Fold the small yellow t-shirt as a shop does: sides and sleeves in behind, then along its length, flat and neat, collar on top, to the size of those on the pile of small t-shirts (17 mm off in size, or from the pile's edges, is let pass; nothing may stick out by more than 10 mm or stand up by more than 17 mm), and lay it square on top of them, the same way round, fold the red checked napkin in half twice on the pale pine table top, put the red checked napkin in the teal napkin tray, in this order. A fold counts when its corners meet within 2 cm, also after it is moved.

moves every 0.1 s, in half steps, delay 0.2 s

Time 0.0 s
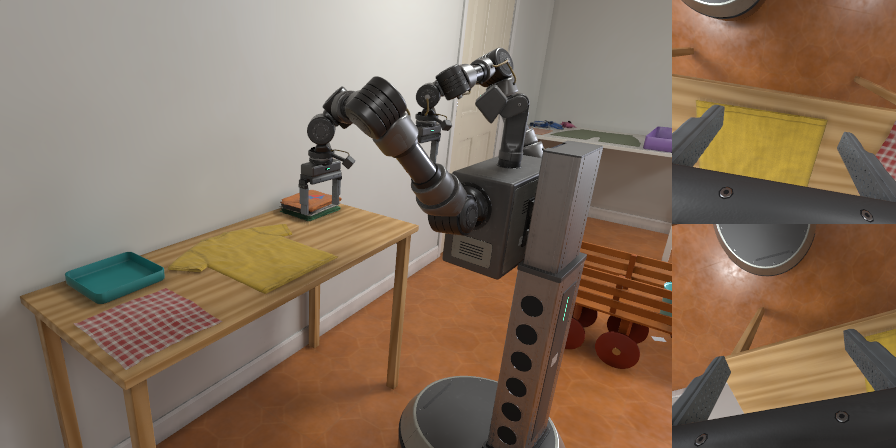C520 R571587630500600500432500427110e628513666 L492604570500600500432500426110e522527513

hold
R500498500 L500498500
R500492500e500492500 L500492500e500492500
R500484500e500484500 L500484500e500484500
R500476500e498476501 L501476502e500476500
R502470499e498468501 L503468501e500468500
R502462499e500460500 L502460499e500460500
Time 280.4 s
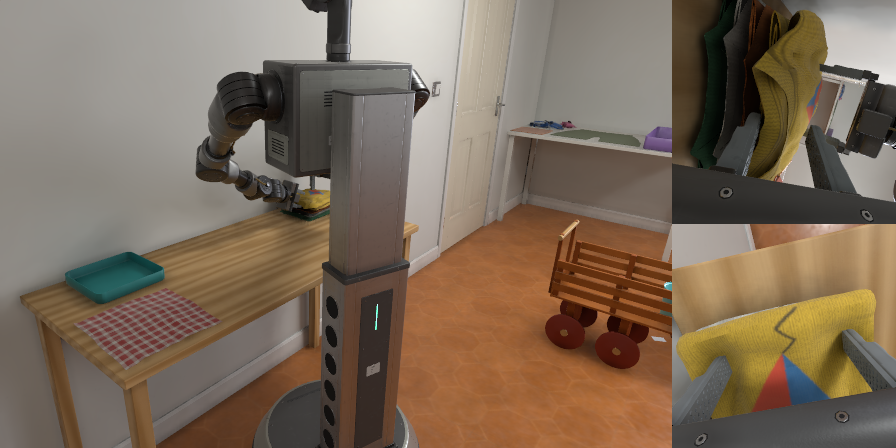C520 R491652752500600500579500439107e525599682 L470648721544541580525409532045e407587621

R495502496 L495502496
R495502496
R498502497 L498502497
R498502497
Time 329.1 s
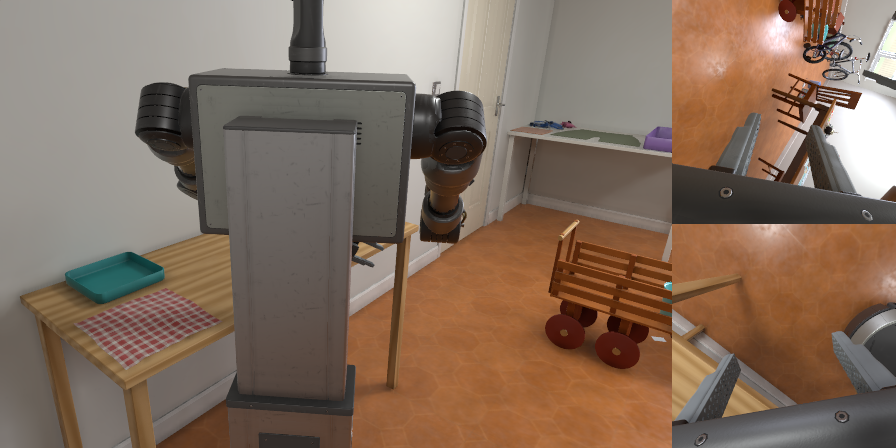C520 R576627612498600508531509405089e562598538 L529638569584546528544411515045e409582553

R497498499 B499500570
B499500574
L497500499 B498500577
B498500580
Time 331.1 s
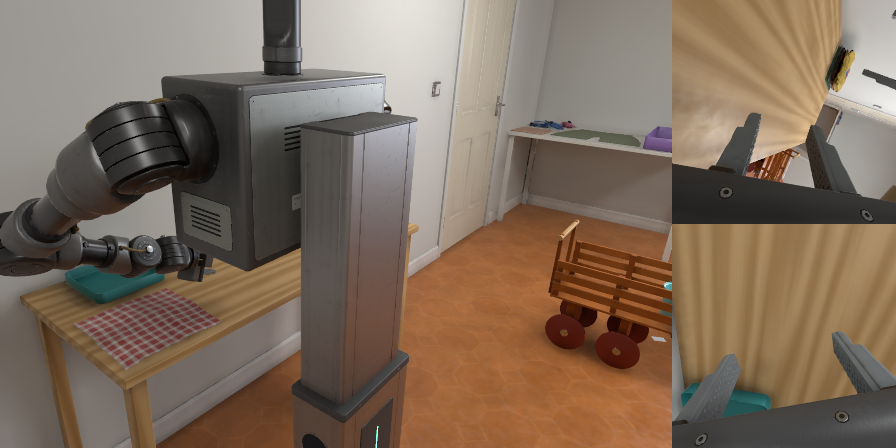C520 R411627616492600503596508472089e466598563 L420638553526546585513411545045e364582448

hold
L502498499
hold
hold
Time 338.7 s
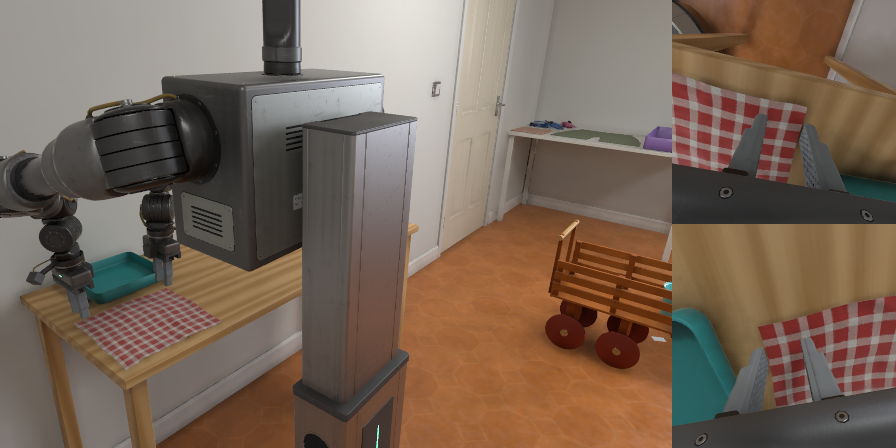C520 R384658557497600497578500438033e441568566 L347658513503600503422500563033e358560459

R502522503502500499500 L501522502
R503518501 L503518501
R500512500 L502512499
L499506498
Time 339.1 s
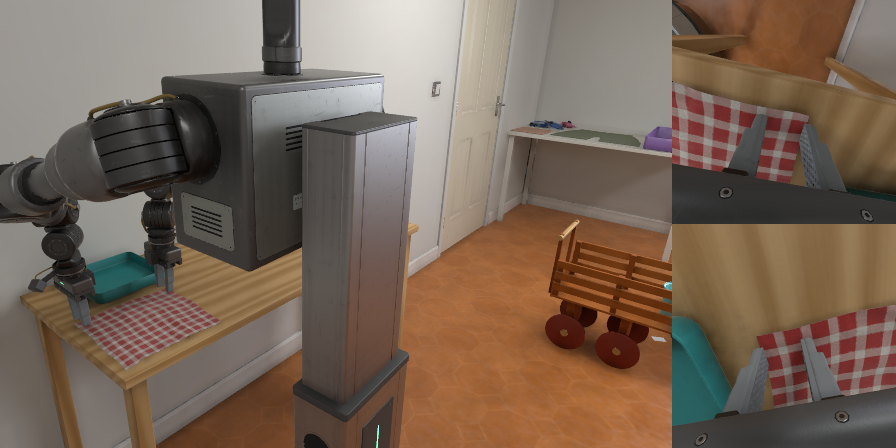C520 R384663557498600497578500438033e440570564 L348663514503600503422500563033e360563461

hold
hold
hold
R500502500 L500500500
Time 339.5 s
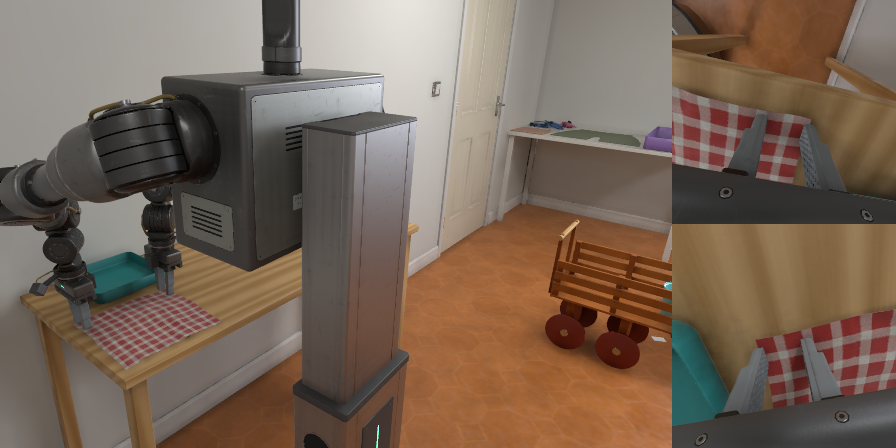C520 R384664557498600497578500438033e440570563 L348664513503600503422500563033e361564461

R500504500 L500502500
R502506499 L500506500
R500506500 L500506500
R500506500 L501506502
R500504500 L501504502
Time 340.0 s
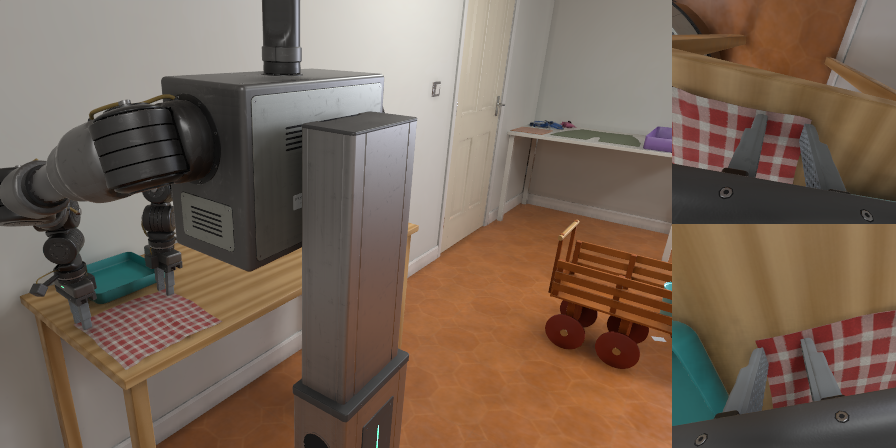C520 R384665557498600497578500438033e440571563 L347665513503600503422500563033e361564461

R500504500500500500497 L502506499
R500506500 L502506499498500501497
hold
L500506500500500500490
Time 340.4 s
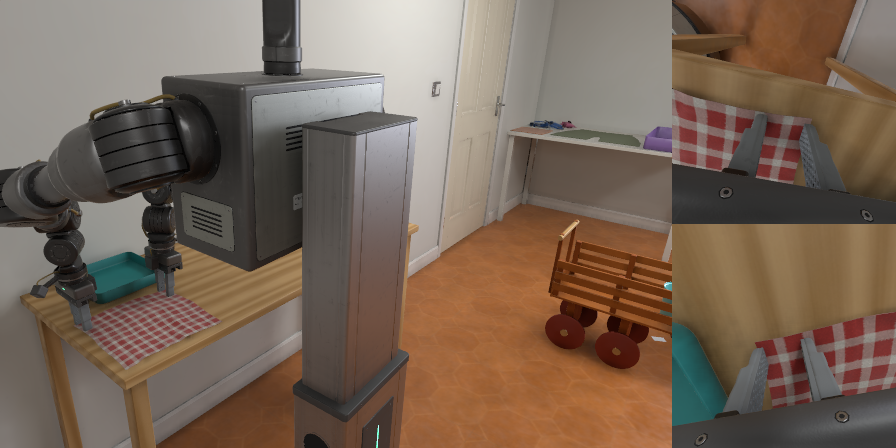C520 R384665557498600497578500438032e440571562 L347665514503600503422500563033e362565462

L500506500500500500505
L500506500500500500509
hold
hold
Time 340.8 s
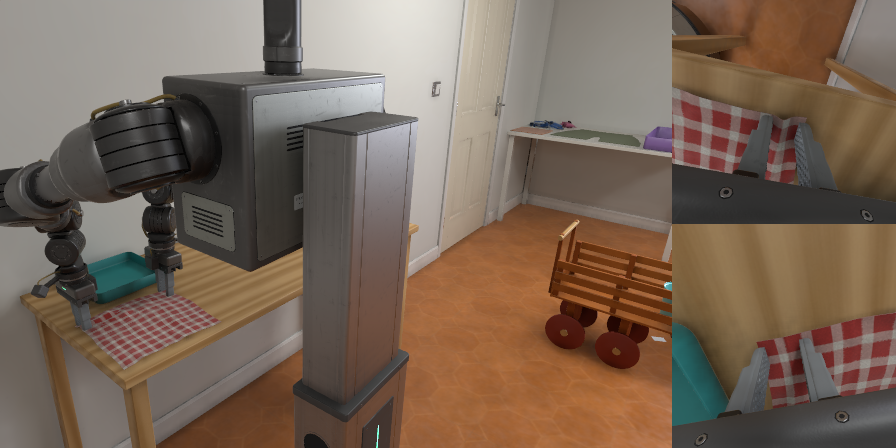C520 R384665557498600497578500438030e440571562 L348666514502600503422500563023e362565462

hold
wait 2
R502506499500502500496 L500506500500500500494
L501506497
R503506498500500500490 L503506496500500500496
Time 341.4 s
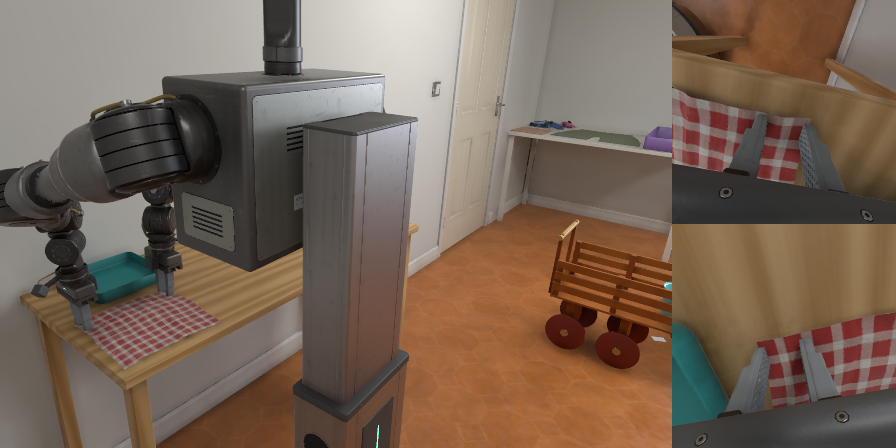C520 R384665557498600497578500438030e440571562 L348666514502600503422500563027e362565462

R503506498500500500496 L503506496
R505506497500500500497 L503506496502500499497
R505506497 L504506495
R505506497500500500490 L504506495500500500496
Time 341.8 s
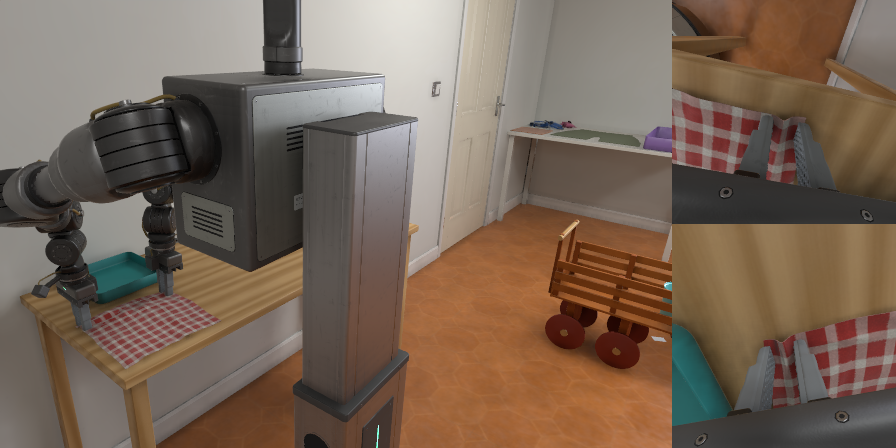C520 R384665557498600498578500437022e441571563 L348666513502600503422500563019e361565461

R505506497 L504506495
R505506497498500501497 L504508495500500500496
R505508497498500501494 L504506495
R505508497 L504506495499498498496
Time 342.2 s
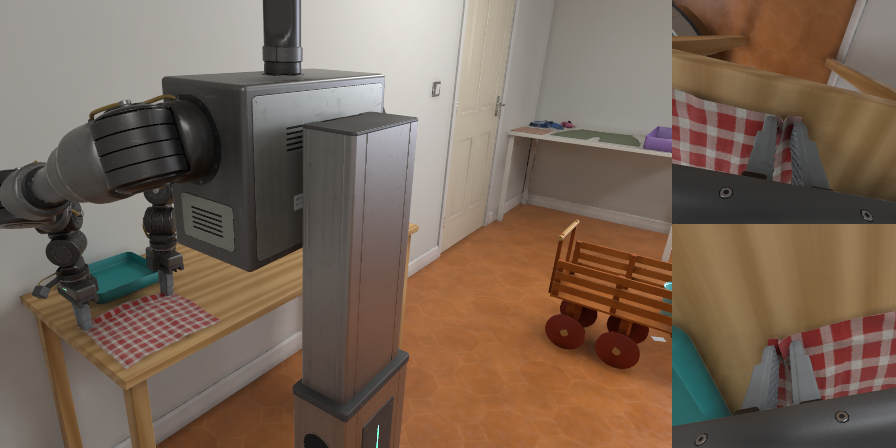C520 R385665556498600498578501437009e442572564 L349665513502600503422500563011e360565460

R505506497499500498505 L506508494
R506506494499500498495 L504506495500500500495
R506508494 L506508494
hold
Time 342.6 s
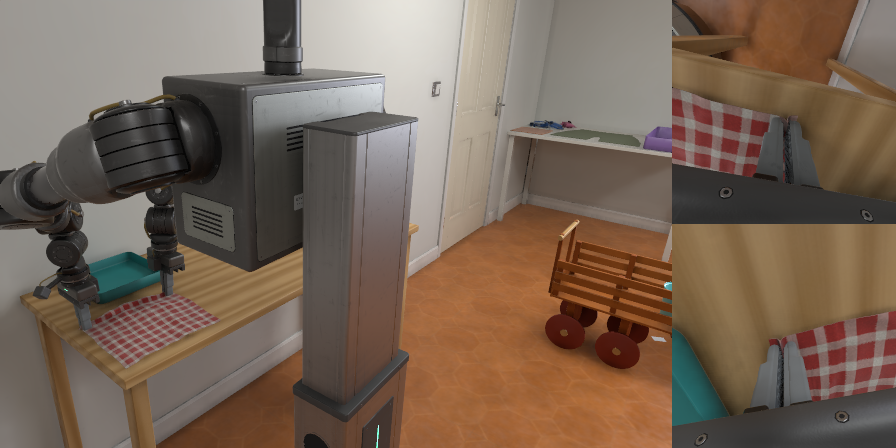C520 R386665556497600497578500437004e442572565 L350665512502600503422500562002e360565459

R503506498 L503506496
hold
hold
hold
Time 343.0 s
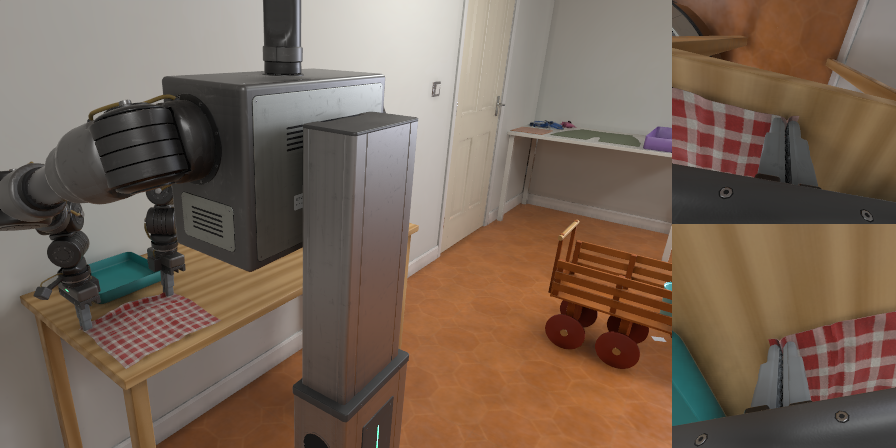C520 R387665555497600497578500437002e443572565 L350665512502600503422499563002e359565458

hold
R502504499 L501504497
R502500499 L501498497
R502494499500500500500 L501494497
R502488499503500501500 L502488499501500502500
R502482499 L502484499
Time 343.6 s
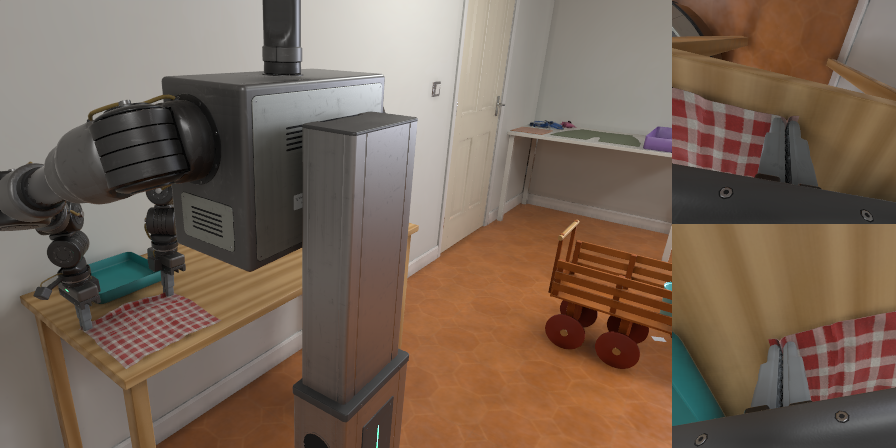C520 R387665555498600497578500437002e443572566 L350665511502600503422500563002e359565458

R505480497501500502500 L503480498501500502500
R507480496502500503500 L504478495502500503500
R507480496502500503500 L508478493
R509478491502500503500 L509478491502500503500
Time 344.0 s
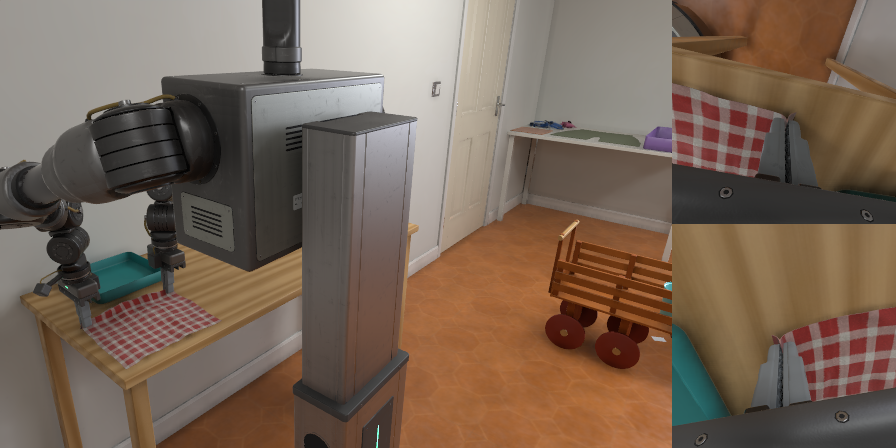C520 R387662555497600499578502437002e445571569 L351662511501600504422498563002e357563455

R512476489502500503500e509488520 L512476489504500503500
R516476487504500503500e508480523 L516476487504500503500
R517474486504500503500e506476524 L519476485504500503500
R523476483502500503500e506478524 L522478481502500503500
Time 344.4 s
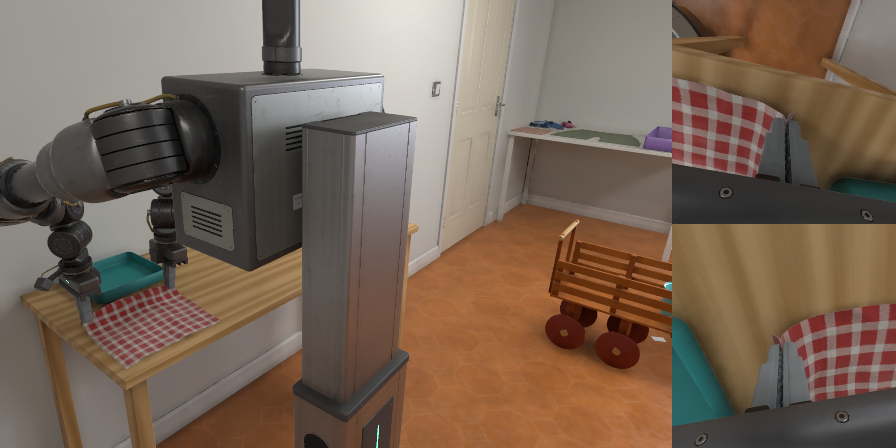C520 R389657553494600500578505437002e447569573 L353657509498600506422495563002e353560450

R523478480502500503500e505476522 L523478480502500503500
R527482478502500503500e503476517 L527480478502500503500
R526484477504500503500e502474515 L528482476502500503500
R528486476504500503500e500476512 L529486475504500503500
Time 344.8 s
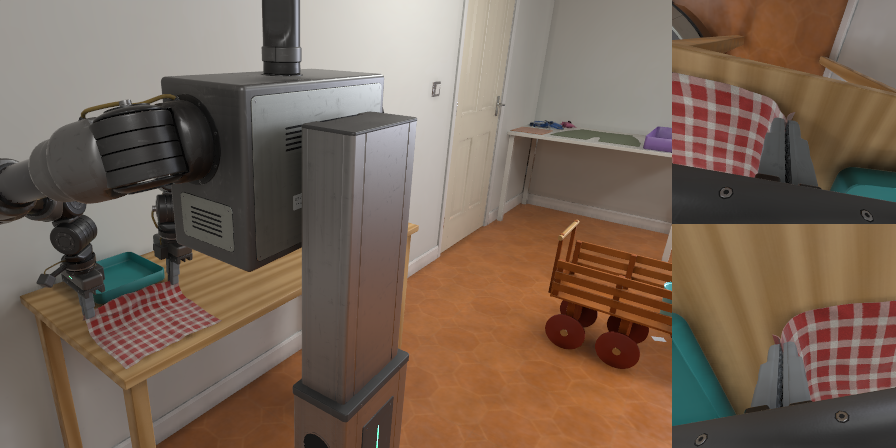C520 R394652549491600503577509437002e449564578 L357652505496600508422492562002e350559444

R529488475504498503500e497474511 L531488474505500504500
R531490474502498503500e498478508 L531490474
R531492474502500503500e498484505 L533494473502500503500
R534496474502500503500e497488502 L533496473502500503500
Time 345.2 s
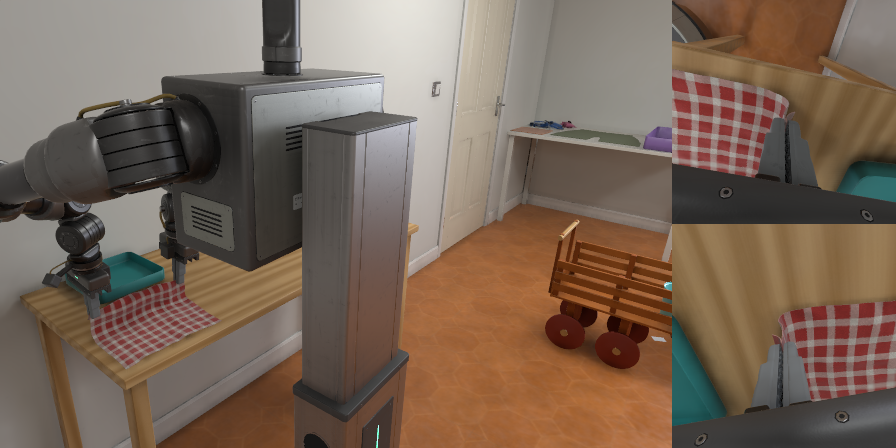C520 R399650544489599505578512438002e448559580 L363649500493599511423488562002e349559439

R532498475504500503500e492488498 L533498473503502505500
R531500474504500503500e491490496 L529500475
R528504473504500503500 L528504473502500503500
R529508475503500505500 L529508475504500503500
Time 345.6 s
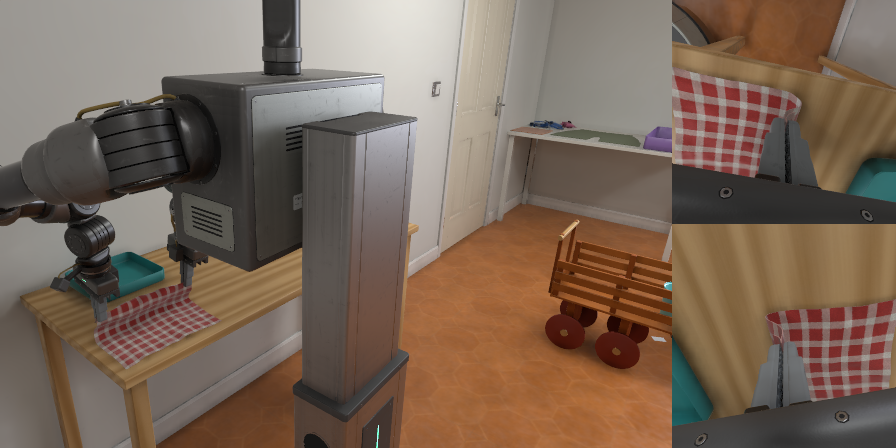C520 R406649539486599507577515438002e447557580 L370648495490599512423484562002e348560436

R528510476503500505500e492504490 L529510475505500504500
R527512478504500503500e485496485 L529512477
R525512479504500503500e484498484 L524514477502500503500
R522516481502500503500e492508486 L521516479503500505500
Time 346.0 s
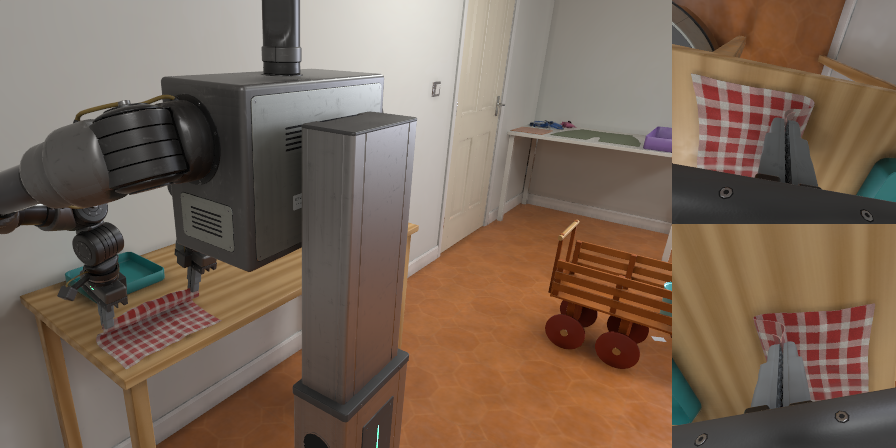C520 R412650534483598509577519439002e445558578 L376650490488598515424481562002e349563434

R520520482502500503500e498518488 L520518482503500505500
R517522486504500503500 L517520486502500503500
R517522489505500504500 L517522489502500503500
R511520491 L510522490502500503500
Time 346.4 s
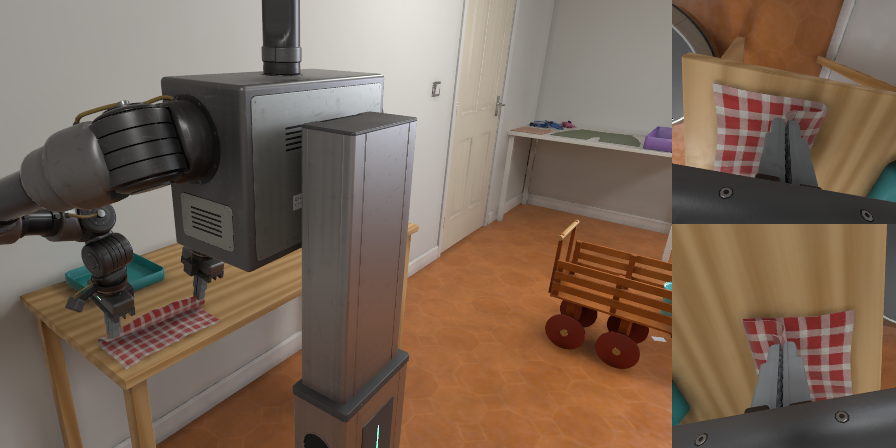C520 R416654530481598511576522439002e444561575 L380653486485597517424478561002e350567432

R510520492502500503500 L509520491504500503500
R504520495502500503500 L506520494504500503500
R503518498502500503500 L504518495502500503500
R503516498 L502516499
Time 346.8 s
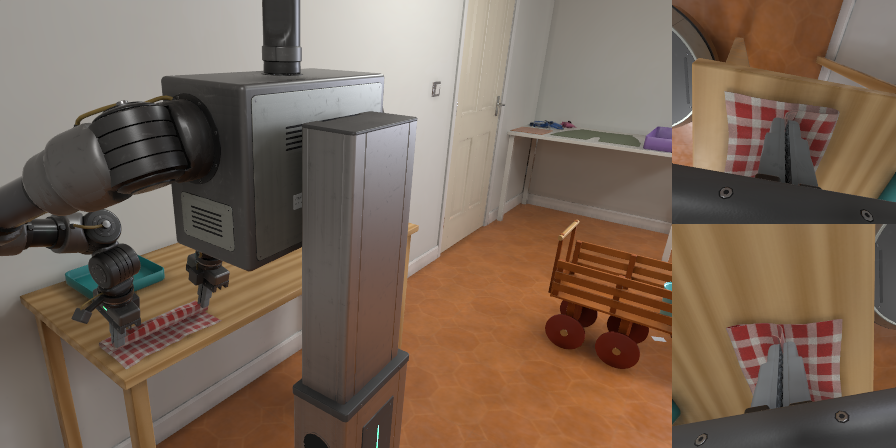C520 R418658528478597513575525439002e445565573 L382658484483597518425475561002e351571430

R502514499501500502500 L500514500501500502500
R500512500 L500512500
R500510500501500502500 L502510499501500502500
hold
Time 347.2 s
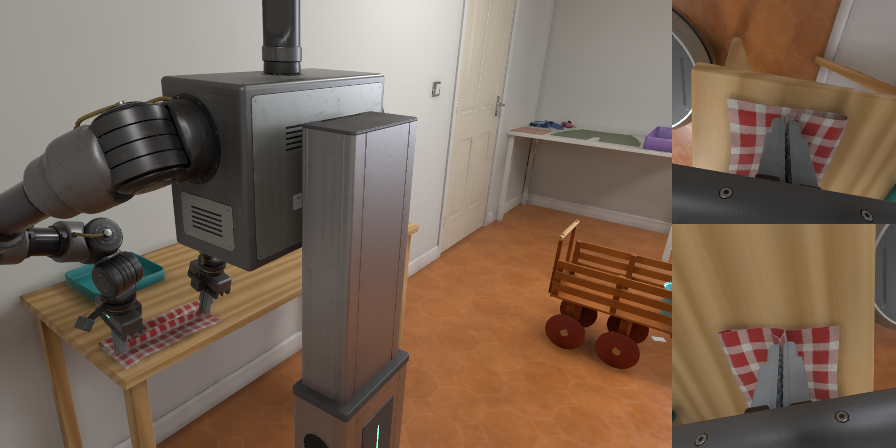C520 R419661528477596514575527440002e445567572 L383661483481596519425474561002e352573429

hold
hold
L503500498
R502498499 L506500494503500501500
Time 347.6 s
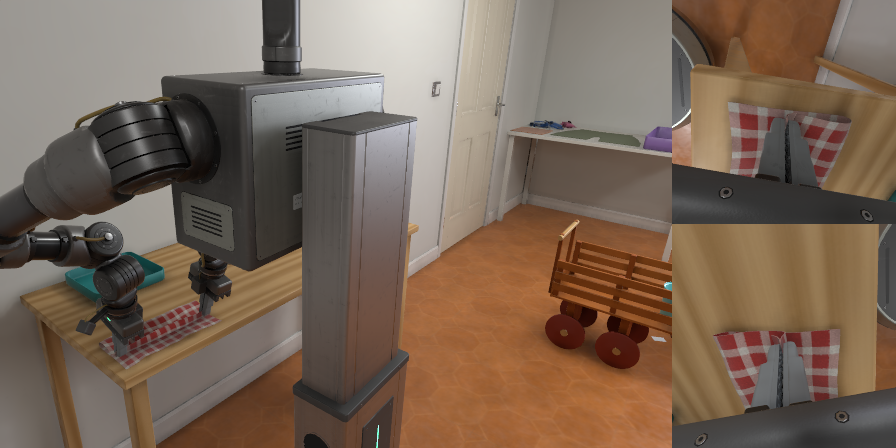C520 R419662528476596514575527440002e446568572 L383662483481596519425473561002e353574429

L508500493
R502498499502500499510 L508500493502500499510
R505498497 L508498493499500498500
R508498493498500497520 L510498492498500497516
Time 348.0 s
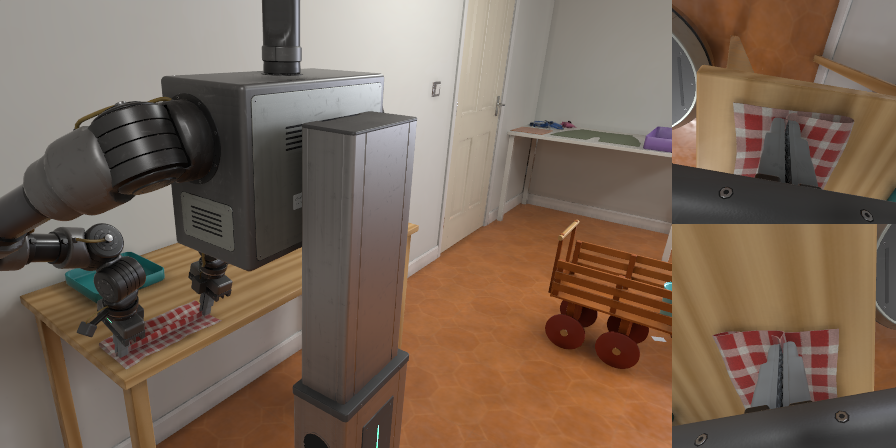C520 R419662527477596514575527440002e445568572 L384662482481596521425472560006e353574428

R511498491 L510496494496500497500
R511498491495500496508 L511498491495500496508
R513500490494500494500 L513498490495500496500
R513500490494500494500 L512500489494500494500
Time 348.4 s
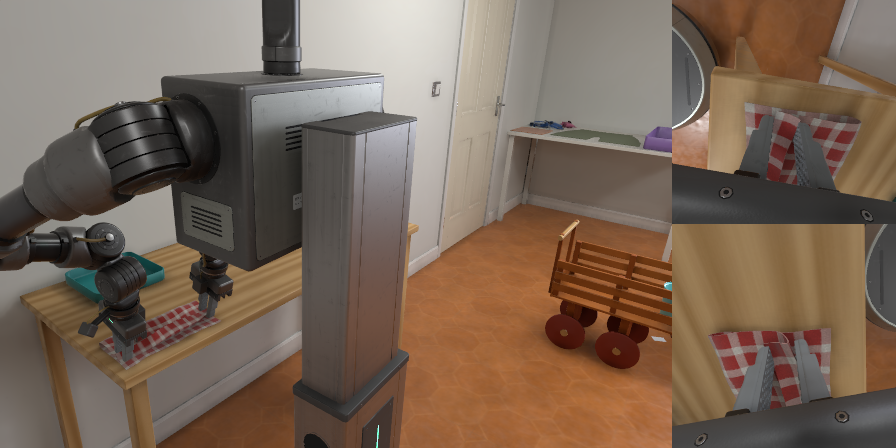C520 R421662526479597513576525439030e445568572 L386662481483597518425475561030e353574429

R514500488494500494500 L515500490493500492500e497494506
R516500487493500492500 L515502490493500492500e497494506
R516502487493500492500 L517502489493500492500
R515502490495500491500 L516502487493500492500
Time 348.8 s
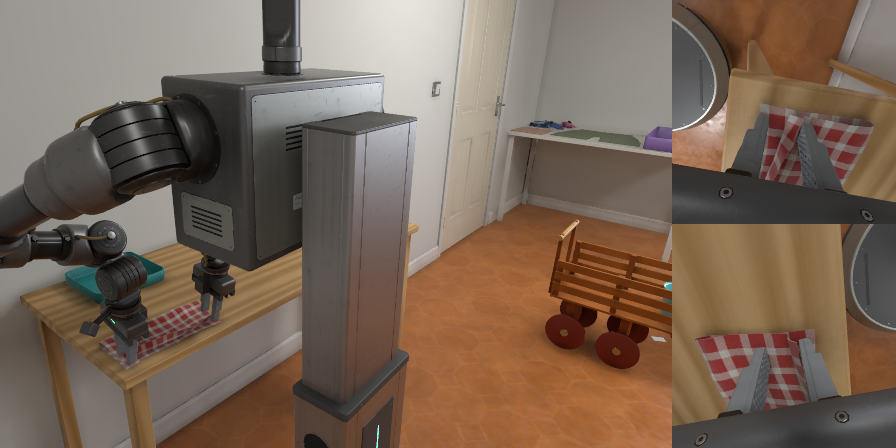C520 R424662524483598509577519438030e446568573 L389662478488598515424481562030e353573430

R510502492497500495500
R503500496
hold
hold
